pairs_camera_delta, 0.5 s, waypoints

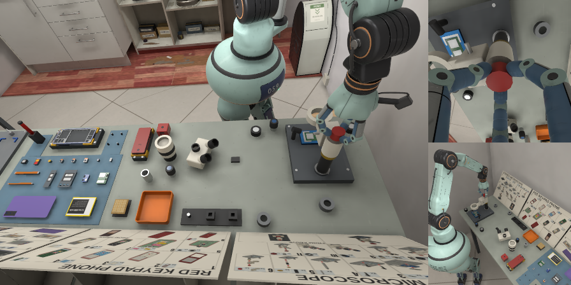R 308 -25 592, 14 59 80, -72 62 -33, 24, tips 0 -19 145, 17 8 145, -18 12 145. Base. Camera 1514, -13 -60 -79

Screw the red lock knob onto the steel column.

position x=-3 y=+0 z=+1 rotation rx=+8.2 ry=+39.7 rz=+51.2 grip=-1 thumb thumb_x=+0 thumb_y=+31 thumb_z=-21 index index_x=-39 index_y=-17 index_z=-32 middle middle_x=+37 middle_y=-26 middle_z=-33 | base forward=+0 left=+0 turn_left=+0.0
